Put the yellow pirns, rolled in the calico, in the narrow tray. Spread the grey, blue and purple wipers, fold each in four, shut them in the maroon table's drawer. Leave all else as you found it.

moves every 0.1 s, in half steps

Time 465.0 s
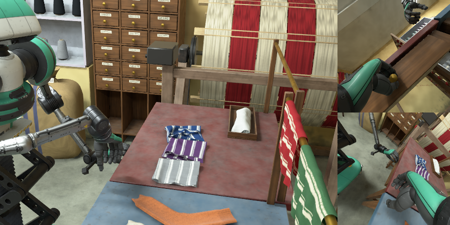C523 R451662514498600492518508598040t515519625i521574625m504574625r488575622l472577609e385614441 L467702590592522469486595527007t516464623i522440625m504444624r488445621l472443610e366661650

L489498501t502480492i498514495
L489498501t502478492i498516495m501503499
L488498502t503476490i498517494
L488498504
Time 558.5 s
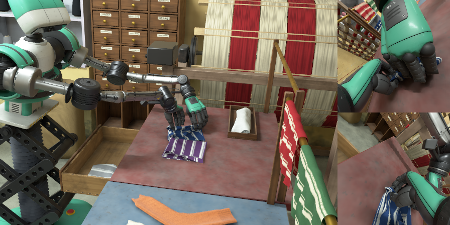C523 R511678620521598498512499599004t515541622i521560625m504560624r487558622l472558609e430616556 L537676623521597486471519594005t516459622i521440624m504439624r487442622l472440609e443632676

Rt502505498 L502508499496500500500
Li500505499m500502499
Rt502506498 Lt500494498r500501500
hold
Li499506498l500501500
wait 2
R501508497 Li500506499
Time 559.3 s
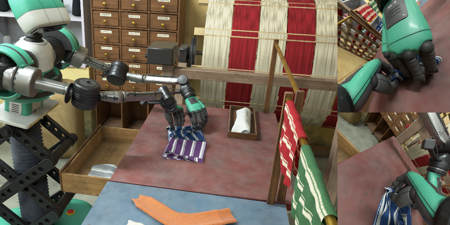C523 R511678620521598498512499599004t515541622i521560625m504560624r487557622l472558609e430616555 L537676623521597485471521593004t516459622i521440624m504439624r487443622l472442609e443632676

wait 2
Lm500503500r500501500
Lt500493498
hold
Li500506498r500501500l501501500
R501506497 L500508500i500507498
R500502500 L500502500t500492498m500503499
R500496500 L500498500l500501500
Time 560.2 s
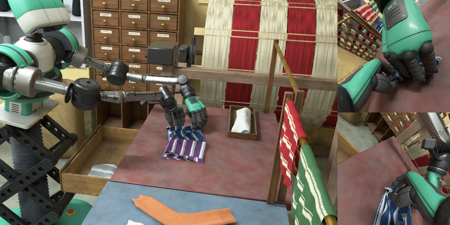C523 R511677620521598498512499599004t515541622i521560624m504560624r487557622l472558609e430616556 L537675623521597485471521593004t516459622i521441625m504441625r487445622l473442609e443632676

R500490500 L500492500r500501500
R500484500 L500484500t500492497i499508497l500501500
R498480501t501501500i500497500m500499500 L500478500t500494498i499507498l500501500
R497478499t501498501i500499500l500499500 L500476500t499498500i499505499m500501500r500501500
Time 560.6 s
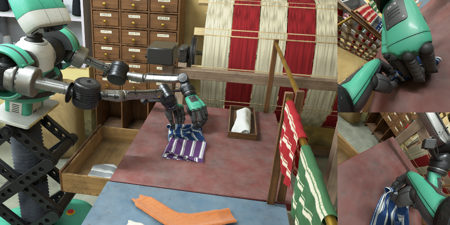C523 R511675620521598498512499599002t515541622i521558624m504559624r487556622l472558609e431614555 L537673623521597485471521594002t517458622i521441625m504441625r487446622l473444609e443632677

R497478499 L500478500t499500500i500504499
R499478498r500498500 L499478498l500501500
R498476501i500499500 L497478499t499498499i500505499m500502500r500501500
R496476502 L497478499
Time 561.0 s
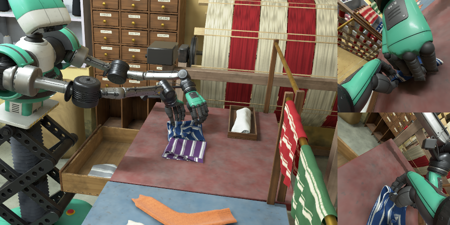C523 R511670620521598498512499599004t515539623i521558624m504558624r487555622l472557609e431612553 L537668623521597485471521594004t516460623i521442625m504442625r487446622l473445609e444631678

R496478500500502500500 L497478499500502500500
R496480497t500501500 L497478499t500496499l500501500
R497480499l500499500 L497480499r500501500
R496484502 L497484499
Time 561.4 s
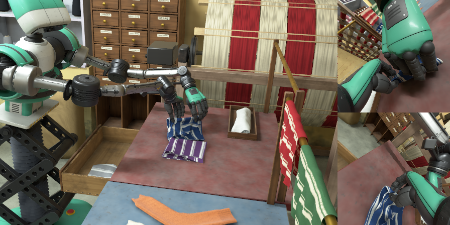C523 R510666620521598498513499599004t515539623i521558625m504558624r487554622l472557609e431610551 L537664623521597485472521594003t516460623i521442626m504443625r487447622l472445609e444630679

R496490502i500499500m500499501 L499490498
R497496499 L499494498
R499498498i500498500m500499500 L499498498500502500500
Rt500502500m500499500r500499500l500499500
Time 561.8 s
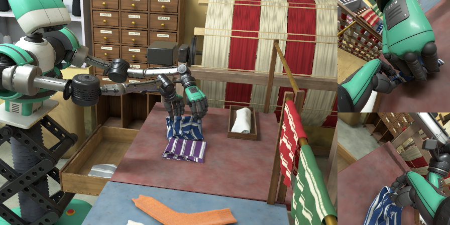C523 R510665620521598498513499599003t515539623i521557625m504558625r487554622l472556609e431610550 L537663622521597485473521594003t516460623i521442626m504443625r487448622l472446609e444629679

hold
Rm500499500r500498500
Rt500503499i500497499l500499500
R498496501500502500500m500498499 L498496501
R498492501 L498492501
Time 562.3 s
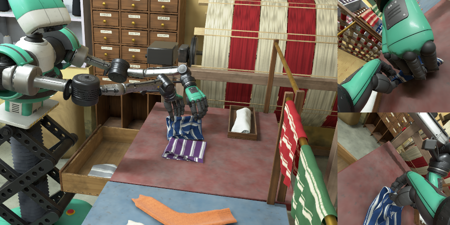C523 R510665620521598498513499599002t515539623i521557625m504557625r487553622l472555609e431610550 L537662622521597485473521594003t516460623i521442626m504443625r487448622l472446609e444629679

R497486499 L497486499
R496480500m500499500r500499499 L496480497
R493472499500502500500e500480484 L495472498503502501500
R489468501500504500500 L492468498503504501500
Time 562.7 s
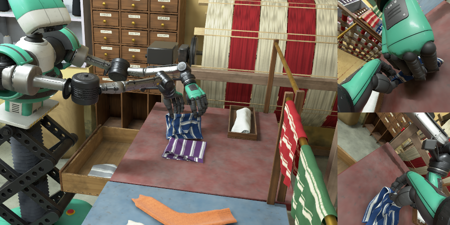C523 R509661620521598498514499599002t515539623i521557625m504556625r487553622l472554609e431607548 L536659622520597485473520594003t516460623i521442626m504443625r487448622l472446609e444628679

R487466500500504500500 L491466496503504501500e505484509
R486468499500504500500 L488466495503504501500
R486468499502504499500 L486468496503504501500
R484470500500504500500 L486472494503506501500
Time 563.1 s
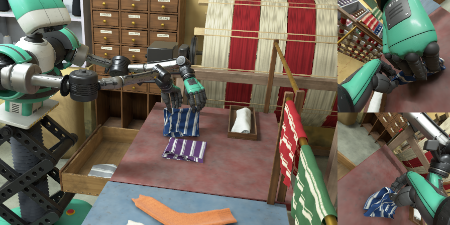C523 R507654620521598497517499599002t515539623i521557625m504556625r487553622l472554609e431603544 L534652621520597487476518595003t516460623i521442626m504443625r487448622l472446609e445626681

R484470500500506500500 L486470494503506501500
R481472499501506502500 L483470493503506501500
R477472499501506502500 L478472493503506501500i500504498
R477470499500506500500 L476472493503506501500t500494498i500505498m501502499
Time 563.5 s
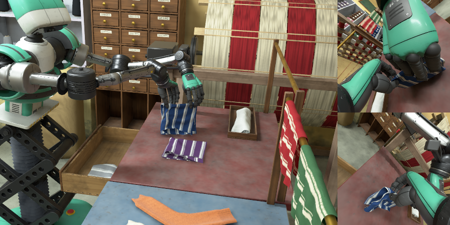C523 R503649620520598497521499598002t515539623i521557625m504556625r487553622l472554609e430600539 L530647620519597488480516597003t516460623i521443626m504443625r487448622l472446609e445625682

R474472498500506500500 L475472491503506501500t500492498i499506498
R471474497500508500500e494474476 L472474490503508501500t500494498i499505499
R470476498500508500500e491472475 L471476488503508501500t499496499i499504499
R469480496500508500500e492476477 L471478488503508501500
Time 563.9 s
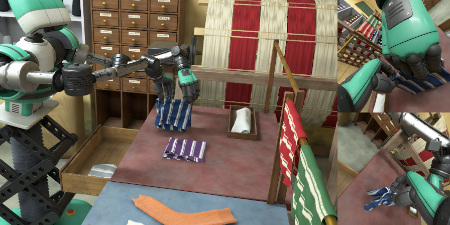C523 R498643619521598495526499596002t515539623i521557625m504556625r487553622l472554609e429595534 L525641618518598489485514598003t516460623i521442626m505443625r487448622l472446609e445624684

R469484496501506502500e490482478 L469484489503508501500
R470488495501506502500 L469488489503508501500i500505498l500501500
R470490495500506500500 L469492489503506501500t500494498i500506498
R469494496498506501500 L469494489501506502500t500495499i500505499
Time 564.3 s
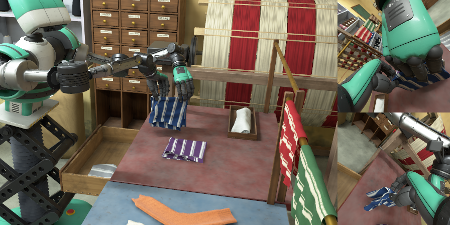C523 R491641618520598495531499595002t515539623i521557625m504556625r487553622l472554609e427592530 L518639616518598490490512599003t516460624i521443625m505443625r487448622l472446609e444625685

R468494495498506501500 L469496489501508502500t500496499i500504499
R468496495500504500500 L468494487503508501500
R468498495500504500500 L467496486503508501500t499495498i500505498r500501500
R468496495 L466496487503508501500t499494498
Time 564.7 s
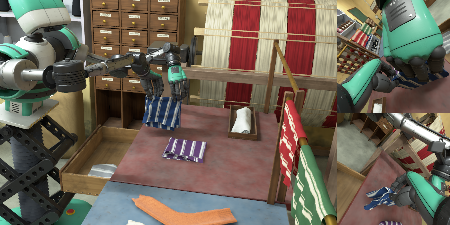C523 R485640617520598494534499594002t515539623i521557625m504556625r487553622l472554609e425590526 L512638614517598491495510599003t516460624i521443626m505443625r487448622l472447609e443626686

R465496494 L466498487501508502500t499495499
R467498493500502500500 L467498488503506501500
R470500495 L471498488503506501500
R478498496e492488489 L476498490t500495498
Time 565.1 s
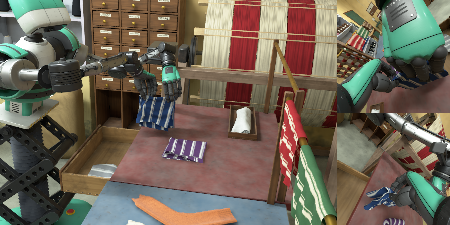C523 R479640616520598494535499594002t515539623i521557625m504556625r487553621l472554609e422588522 L505638611516598492500509600003t516460624i521443626m505443625r487449622l472447609e443627687

R483498498 L483500493500504500500
R489498497 L489500497
hold
hold
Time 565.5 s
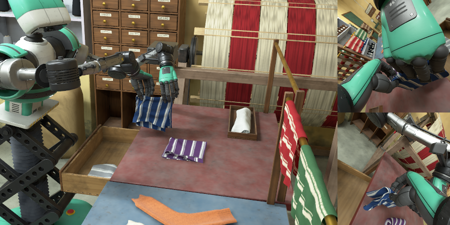C523 R476640616520598493535499594002t515539623i521557625m504556625r487553621l472554609e421587520 L503638610516598491501509600003t516461624i521443625m505443625r487449622l472447609e442628688

hold
hold
hold
hold
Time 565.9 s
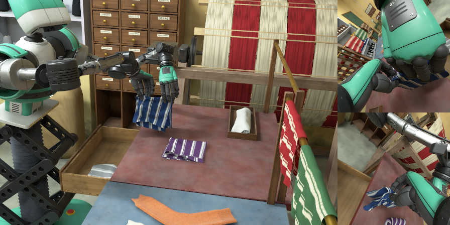C523 R476640616520598493535499594002t515539623i521557625m504556625r487553621l472554609e421587521 L503638610516598491501509600003t516461624i521443625m505443625r487449622l472447609e442628688

hold
hold
hold
R498500501
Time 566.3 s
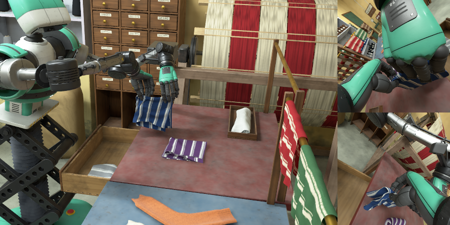C523 R476640616520598493535499594002t515539623i521557625m504556625r487553621l472554609e421587521 L503638610516598491501509600003t516461624i521443625m505443625r487449622l472447609e442628688

R496500500 L496498500
R491500500 L490498498
R485498497501498502500 L483500498500502500500
R478498496501496502500 L476500497502504499500
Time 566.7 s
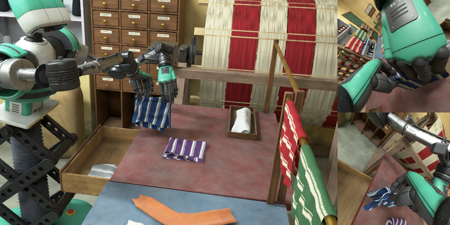C523 R475640616520598494535499594002t515539623i521557625m504556625r487552621l472554609e421587520 L501638610516598491502509600003t516461624i521443625m505443625r487449622l472447609e442628688

R469500496501496502500 L469500496502504499500
R462500497501496502500 L461500496502504499500
R460500497499494503500 L457500496502506499500
R459500495 L454500495502506499500
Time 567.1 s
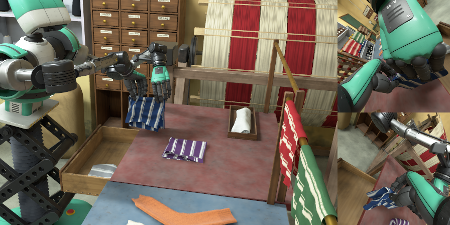C523 R468640615519598495532499595002t515539623i521557625m504556625r487552621l472554609e419587517 L494638609517598492505507600003t516461624i521443625m505443625r487449622l472447609e440630691

R457502496501494502500 L456502494502506499500
R457502496501494502500e488492486 L456502494503506501500
R459504495499494503500e489492488 L456504494503506501500
R459502495499494503500 L457504496502506499500
